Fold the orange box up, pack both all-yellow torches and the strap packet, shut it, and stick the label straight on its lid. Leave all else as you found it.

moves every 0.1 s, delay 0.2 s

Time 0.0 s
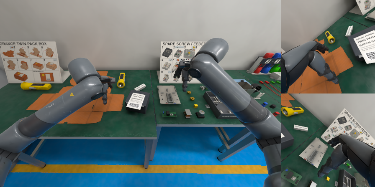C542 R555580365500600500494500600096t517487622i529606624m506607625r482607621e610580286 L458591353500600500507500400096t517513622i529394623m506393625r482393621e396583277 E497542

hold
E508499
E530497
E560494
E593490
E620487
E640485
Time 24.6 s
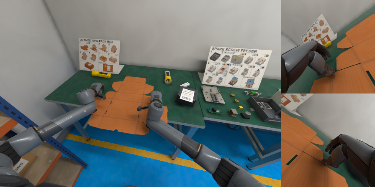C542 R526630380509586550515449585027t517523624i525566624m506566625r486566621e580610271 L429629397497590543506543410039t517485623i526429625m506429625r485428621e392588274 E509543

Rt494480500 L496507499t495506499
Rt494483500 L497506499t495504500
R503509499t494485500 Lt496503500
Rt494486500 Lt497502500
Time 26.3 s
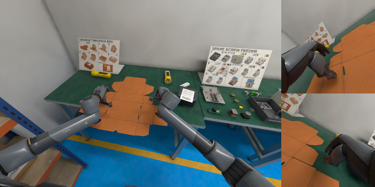C542 R534625381479593529518475595012t517532623i525560624m506561624r486562621e589606270 L447624376496588547507547412071t516498624i527411625m506410625r484410621e391592263 E509543

R509496509490498518500t500499500i500501500m500501500 L538501462502499500500e511518492
R507498509491498519500i500502501 L539501463502500500500e513517495
R507499509491499519500i500503501 L538501463502500500500e515518495
R506500509491500519500 L538501462
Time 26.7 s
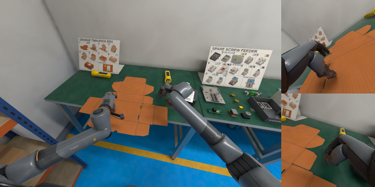C542 R537623385453587513518495598009t517535623i525560624m506561624r486562621e591602274 L464624360496586550507550414070t517497624i527411625m506410625r484410621e396600259 E509543

R505500509492500519500 L538501462501500500500
R504499509493500518500 L536501465502500500500
R503500505495500511500 L522501479
hold
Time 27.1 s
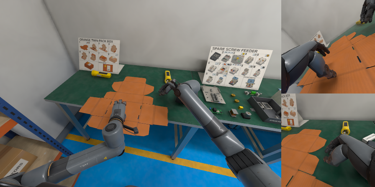C542 R539622389430572503517512598012t517532623i525561624m506561624r486562621e591600277 L480624344496585553508553415070t517497624i527411625m506410625r484410621e405609256 E509543

R499500501 L500501500
hold
Li500499500
Lt517490501i501490498m500496500r500499500
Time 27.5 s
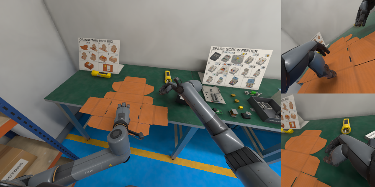C542 R539622389428570502516514598012t517532623i525561624m506561624r486562621e590600277 L482624342496585553507553415070t517497624i527411625m506410625r484410621e407610256 E509543

Lt543469495i503475493m500486500r499490499
Lt555444479i504461483m500461494r498475496
Lt539427461i504461478m500452485r496456483
Lt497426455i503476484m500460482r496462482
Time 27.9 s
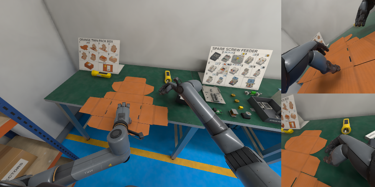C542 R539622389428570502516514598012t517532623i525561624m506561624r486562621e590600277 L482624342496585553507553415064t559470619i530386618m506393625r483399621e406610256 E509543

Lt482451469m500479486r498478486
Lt482477486i501494493m500490491r499490491
Li501495494m500493493r499493493
L500502500t497498499
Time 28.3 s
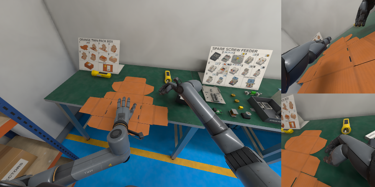C542 R539622389428570502517514598012t517532623i525561624m506561624r486562621e590600277 L482624342496585553507553415025t561399575i533362601m506352607r479361603e406610256 E509543

L500513499498500500500t499499500e500499501
L500525498495500500500e500500499
L500531498495500500500t499499500e502501496
L501531498495500500500e502502495
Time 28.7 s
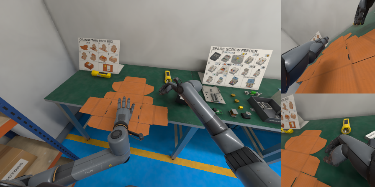C542 R539622389428570502517514598012t517532623i525561624m506561624r486562621e590600277 L482632341496587549508549413028t559397574i533358597m506348602r478356597e406610256 E509543

R500500499 L501530497495500500500e502502497
L500529498495500499500
L500523499498500499500
L500515500501500500500
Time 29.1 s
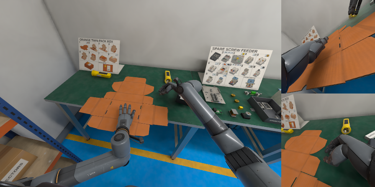C542 R539622389428570502517514598012t517532623i525561624m506561624r486562621e590600277 L482645340496590543508543410028t558397574i533358597m506347602r478356597e407611254 E509543

L500512501503500501500
L500511501503500500500
L500507502502500500500
L500503503501500500500
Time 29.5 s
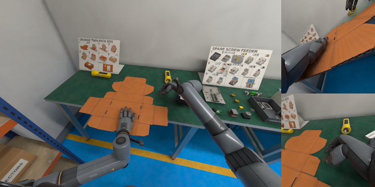C542 R539622389428570502517514598012t517532623i525561624m506561624r486562621e590600277 L482650341496589546508546412028t558397574i533358597m506347602r478356597e408612253 E509543

L501501504
L501501505
L501501505
L501501505t499500500
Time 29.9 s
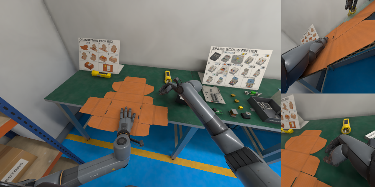C542 R539622389428570502517514598012t517532623i525561624m506561624r486562621e590600277 L483650342496588547508547412028t558397574i533358596m506347602r478356597e409612254 E509543

L501501505
L501501505
hold
L500501502t499500500
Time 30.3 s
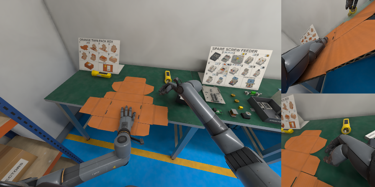C542 R539622389428570502517514598012t517532623i525561624m506561624r486562621e590600277 L483650344496588547508547412028t557397574i533357596m506347601r478356597e409612255 E509543

hold
hold
hold
R500500508500501504500 L501503503507499499500
R499500515500501508500 L502505505514498497500t501500501e503502501
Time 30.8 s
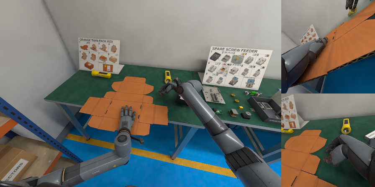C542 R539622389428570502517514598012t517532623i525561624m506561624r486562621e590600277 L483650345496588547508547412028t556396574i533357596m506347601r478356597e409612255 E509543

R499501517499501510500 L503506506516499497500
R499501517499501510500 L503506507517499497500t500500501
R499500517500501509500 L503506507517499497500t501500500
R498500517500502509500 L502506507517500496500t502501500
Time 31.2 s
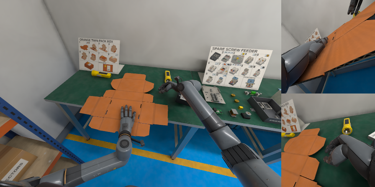C542 R538621395420561502516517597013t517532623i525561624m506561624r486562621e586598282 L484651347498578563511563423028t558397574i533357596m506347601r478356597e411613256 E509543

R499500517499502510500 L502506508517501496500t501500499
R499500516499501509500 L502506507516500497500t502500499
R500500510500501505500 L502504504510500498500t501500500
R500501503
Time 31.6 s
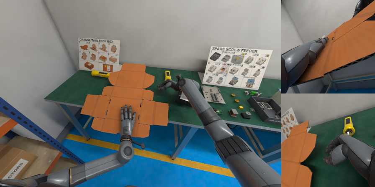C542 R538621403412547504515521597013t517532623i525561624m506561624r486562621e581594288 L485653352501557582516581444028t558397574i533357596m506347601r478356597e415615259 E509543

Lt501501500
R500500500500500500500
Lt501500500
Lt500500501
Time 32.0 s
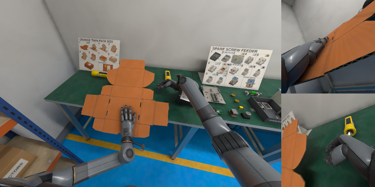C542 R537621404411546504515521597013t517532623i525561624m506561624r486562621e580593288 L485653352502554584517583446029t558397574i533357596m506347601r478356597e415615260 E509543

R498500500 L501502501500500501500
R484500502 Lt499500500
R468500505500501500500 Lt501500500
R461500506 Lt500500499
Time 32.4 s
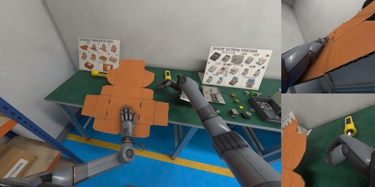C542 R536621404411546504515521597013t517532623i525561624m506561624r486562621e579593289 L485653352502554584516583447029t559397574i533357596m506347601r478356597e416615260 E509543

R462499506500501500500e485497506 Li500501501
R467497505 L500501501
R469496504e490494506 Lt499500500
R470495503e492493506 Li500501502
